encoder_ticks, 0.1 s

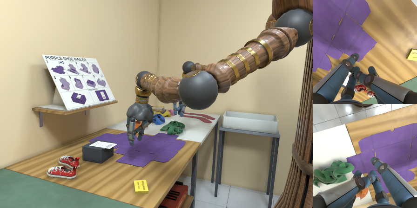R joints 60 70 -96 118 67 -88 28, 606 -227 197, 9 9 -99, 86 50 13, 0, tips 0 26 162, 32 5 190, -1 35 190, -32 3 190. L joints 56 63 -94 105 59 -83 42, 685 236 137, 16 -9 -98, -98 12 -17, 0, tips 0 -28 161, 32 -5 190, -1 -37 190, -32 -3 189. Torso joints 401. Base. Camera 206 1184 471, 37 -91 -16, -92 -38 3
2732,2839,961,3395,2813,1051,2364,0,0,26,162,32,5,190,-1,35,190,-32,3,190,2687,2767,977,3241,2722,1102,2526,0,0,-28,161,32,-5,190,-1,-37,190,-32,-3,189,401,0,0,2048

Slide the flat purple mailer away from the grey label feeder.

2740,2800,961,3358,2753,1100,2410,0,0,30,159,32,5,190,-1,32,190,-33,3,190,2661,2730,983,3238,2651,1158,2585,0,0,-30,159,32,-5,190,-1,-34,190,-32,-3,190,401,0,0,2048
